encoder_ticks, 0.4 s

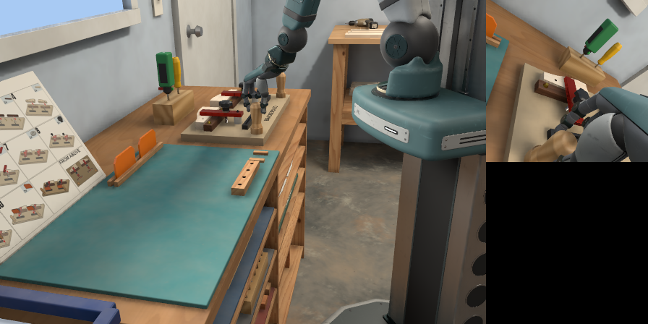R joints 61 20 139 -18 1, 292 -379 901, 2 -2 -100, 46 -89 3, 14, tips 7 27 126, 25 66 126, 6 45 69. Torso joints 635. Base. Camera 671 858 1284, -24 -89 -39, -96 27 -3
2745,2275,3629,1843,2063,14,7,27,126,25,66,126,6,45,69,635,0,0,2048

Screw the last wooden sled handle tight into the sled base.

2746,2274,3629,1844,2063,17,3,23,124,26,71,126,6,45,69,635,0,0,2048
